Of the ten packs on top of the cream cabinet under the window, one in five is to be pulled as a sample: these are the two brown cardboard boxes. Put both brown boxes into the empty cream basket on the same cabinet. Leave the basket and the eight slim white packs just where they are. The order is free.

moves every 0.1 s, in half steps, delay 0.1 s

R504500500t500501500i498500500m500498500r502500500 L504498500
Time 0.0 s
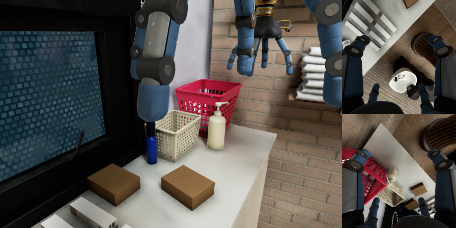C520 R583531464500600500444500417195t500390679i609500679m500609679r391500679e591478361 L511510311500600500556500583196t500610679i610500679m500390679r390500679e533468213

Rt500505501i492500502m500492502r501500499
Rt500506502i484500505m500484505r501500500
Rt500507502i484500504m500485504r503500500
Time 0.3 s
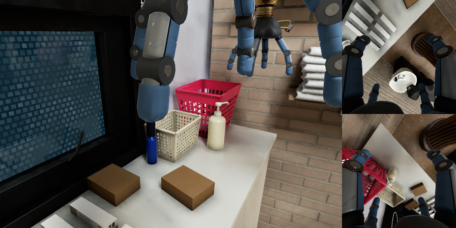C520 R583531464500600500444500417194t500392679i606500680m500606680r392500679e591478361 L511510311500600500556500583196t500610679i610500679m500390679r390500679e533468213

Rt500506501i483500503m500488502r504500500
Ri483500503m500493501
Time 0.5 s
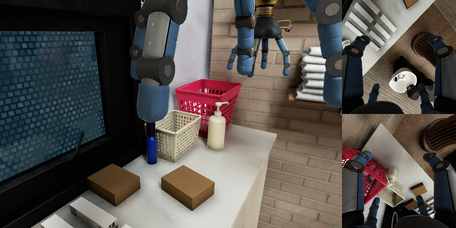C520 R582531464500600500444500417179t500397681i595500683m500596683r393500679e591478361 L511510311500600500556500583196t500610679i610500679m500390679r390500679e533468213

Rt500504500i483500502m500494500r503500500
Rt500506500i483500501m500494500
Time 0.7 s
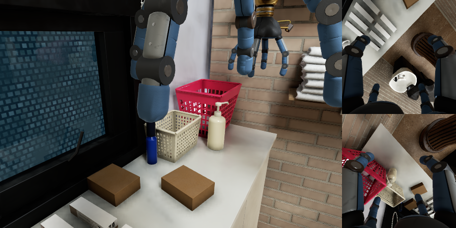C520 R583531464500600500444500417169t500401681i583500685m500590684r396500679e591478361 L511510311500600500556500583196t500610679i610500679m500390679r390500679e533468213

Rt500507500i483500500r501500500
Rt500507500i483500499m500495499
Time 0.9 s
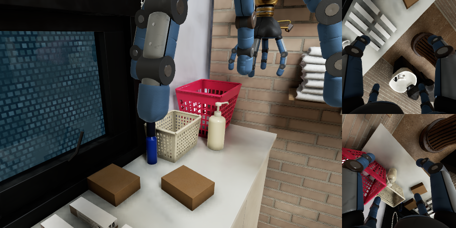C520 R583531464500600500444500417163t500404681i575500685m500586683r398500679e591478361 L511510311500600500556500583196t500610679i610500679m500390679r390500679e533468213

Rt500508500i484500499m500495499
Rt500508499i484500498m500495499
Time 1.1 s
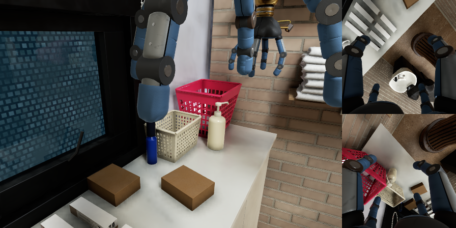C520 R583531464500600500444500417155t500409681i564500685m500584683r398500679e591478361 L511510311500600500556500583196t500610679i610500679m500390679r390500679e533468213

Rt500508499i484500497m500494499
Rt500508499i484500497m500494499
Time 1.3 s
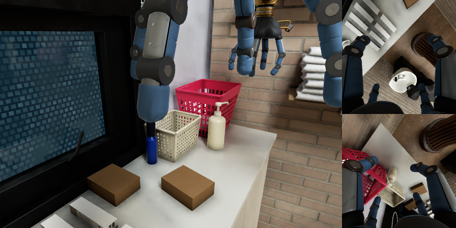C520 R583531464500600500444500417146t500414681i554500684m500580682r398500679e591478361 L511510311500600500556500583196t500610679i610500679m500390679r390500679e533468213

Rt500508499i484500496m500495499
Rt500506499i485500495m500495499
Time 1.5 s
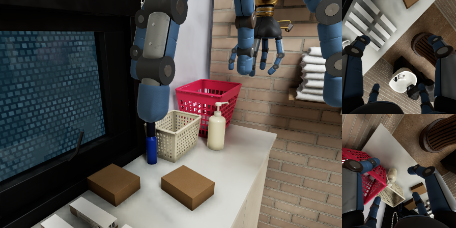C520 R583531464500600500444500417137t500420680i544500682m500576682r398500679e591478361 L511510311500600500556500583196t500610679i610500679m500390679r390500679e533468213

R508498502i485500494m500495498
Ri485500494m500495499
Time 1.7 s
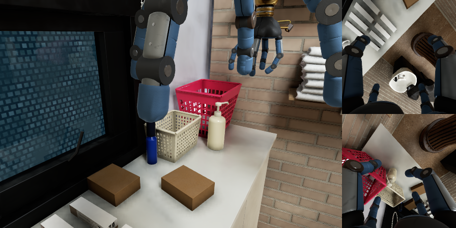C520 R583531464500600500444500417129t500424679i534500679m500573681r398500679e591478361 L511510311500600500556500583196t500610679i610500679m500390679r390500679e533468213

Ri486500493m500496498
Ri486500493
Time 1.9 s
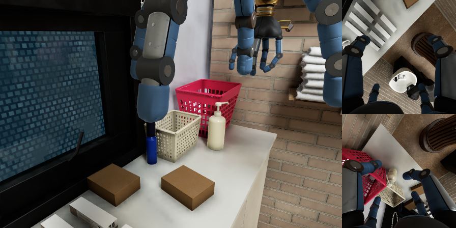C520 R583530464500600500444500417124t500425679i523500675m500569680r398500679e591478361 L511510311500600500556500583196t500610679i610500679m500390679r390500679e533468213

Ri487500492
Ri487500491r505500500
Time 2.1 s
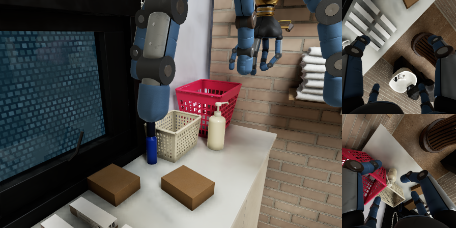C520 R583530464500600500444500417122t500425679i514500670m500567679r398500679e591478361 L511510311500600500556500583196t500610679i610500679m500390679r390500679e533468213

Ri488500491r516500503
Ri488500490r516500503
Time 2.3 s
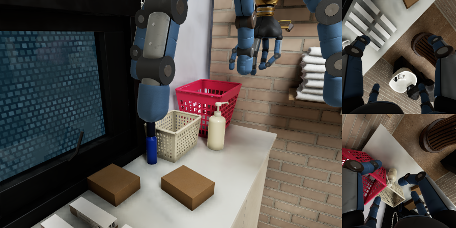C520 R583530464500600500444500417122t500425679i508500666m500567679r399500679e591478361 L511510311500600500556500583196t500610679i610500679m500390679r390500679e533468213

Ri489500490r509500503
Ri489500489r516500501
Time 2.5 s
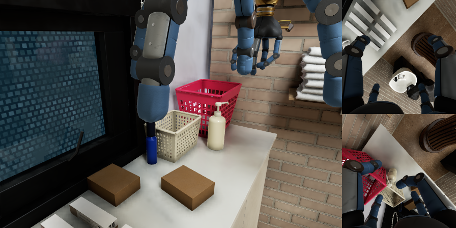C520 R583530464500600500444500417122t500425679i499500658m500567679r412500682e591478361 L511510311500600500556500583196t500610679i610500679m500390679r390500679e533468213

Ri490500489r516500501
Ri491500489r516500501
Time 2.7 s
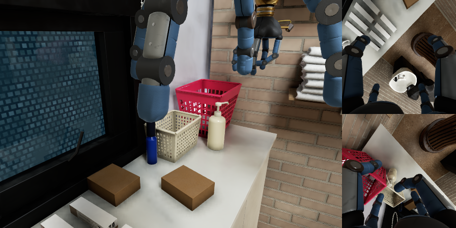C520 R583530464500600500444500417122t500425679i494500653m500567679r416500682e591478361 L511510311500600500556500583196t500610679i610500679m500390679r390500679e533468213

Ri491500488r516500499
Ri492500488r516500499
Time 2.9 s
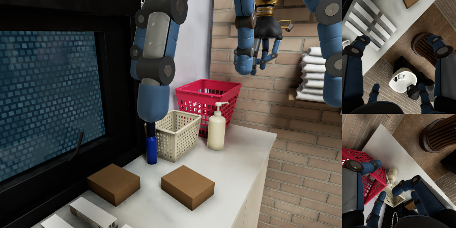C520 R583530464500600500444500417122t500425679i488500646m500567679r428500683e591478361 L511510311500600500556500583196t500610679i610500679m500390679r390500679e533468213

Ri492500488r516500498
Ri493500487r516500497
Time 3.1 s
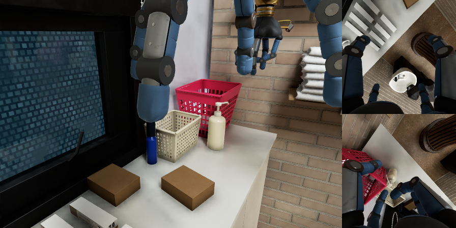C520 R583530464500600500444500417122t500425679i483500639m500567679r438500682e591478361 L511510311500600500556500583196t500610679i610500679m500390679r390500679e533468213

Ri494500488r516500497
Ri495500488r515500496
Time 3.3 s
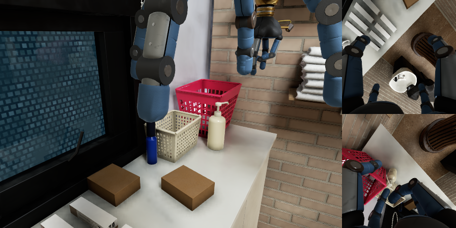C520 R583530464500600500444500417122t500425679i478500631m500567679r448500681e591478361 L511510311500600500556500583196t500610679i610500679m500390679r390500679e533468213

Ri497500490r515500495
R494502493i499500493r515500495
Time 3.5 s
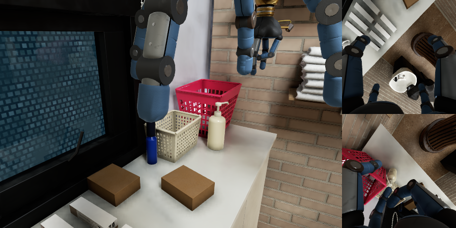C520 R583530464500600500444500417122t500425679i475500624m500567679r457500679e591478361 L511510311500600500556500583196t500610679i610500679m500390679r390500679e533468213

R481506484i500500494r514500494
R460512472500502500500i501500495r514500493
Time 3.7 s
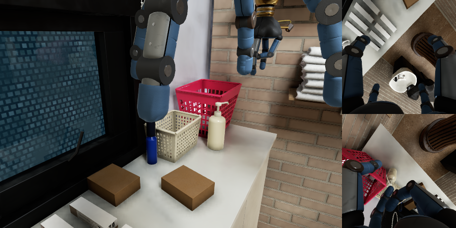C520 R582531463500600500444500417122t500425679i474500618m500567679r467500675e591478361 L511510311500600500556500583196t500610679i610500679m500390679r390500679e533468213

R442520459500504500500r513500493
R431530450499506502500r513500492
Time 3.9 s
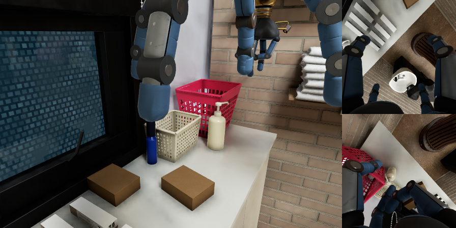C520 R576533459500600500443500418122t500425679i474500614m500567679r478500670e590480356 L511510311500600500556500583196t500610679i610500679m500390679r390500679e533468213

R428536446499506502500r512500492
R427540448500506500500r512500491
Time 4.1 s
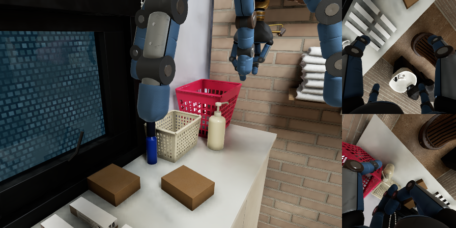C520 R568536453500600500441500419122t500425679i474500613m500567679r486500665e588483351 L511510311500600500556500583196t500610679i610500679m500390679r390500679e533468213

R427544448500506500500r511500491
R427550448499506502500r511500490
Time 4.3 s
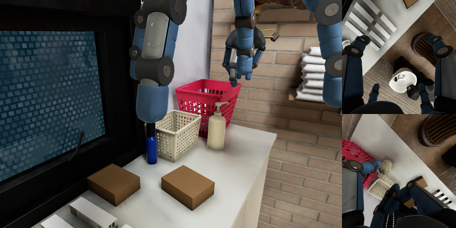C520 R559541447501600500439500421122t500426679i474500613m500567679r493500660e587487347 L511510311500600500556500583196t500610679i610500679m500390679r390500679e533468213

R429552449499506502500r510500490
R431554450499506502500r510500489
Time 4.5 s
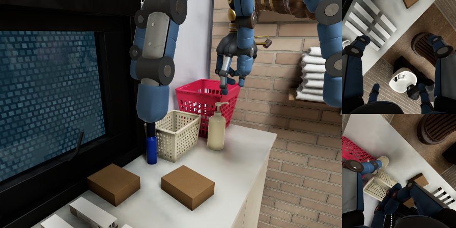C520 R553545443500600500438500422122t500426679i474500613m500567679r498500655e587488345 L511510311500600500556500583196t500610679i610500679m500390679r390500679e533468213

R433556450501506503500r509500489
R435558451501504503500r509500489
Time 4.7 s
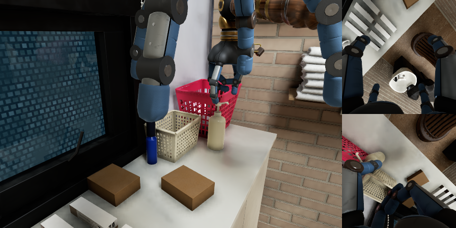C520 R545551437501600499436500423122t500426679i474500613m500567679r504500649e586492341 L511510311500600500556500583196t500610679i610500679m500390679r390500679e533468213

R436560452499506502500r508500489
R436564454499506502500r508500489
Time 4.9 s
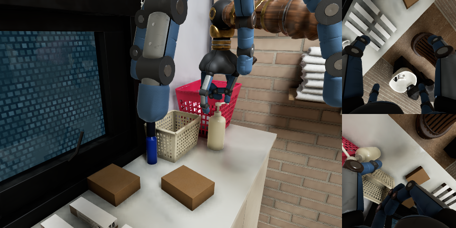C520 R537558431500600500434500424122t500426679i474500612m500567679r508500644e585496338 L511510311500600500556500583196t500610679i610500679m500390679r390500679e533468213

R437566455500506500500r508500488
R439568456499506502500r507500488
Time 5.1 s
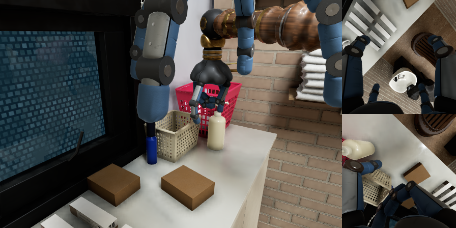C520 R530565426500600500433500426122t500426679i474500611m500567679r511500641e585500337 L511510311500600500556500583196t500610679i610500679m500390679r390500679e533468213

R441568457501506503500r507500488
R443572457501506503500r507500488
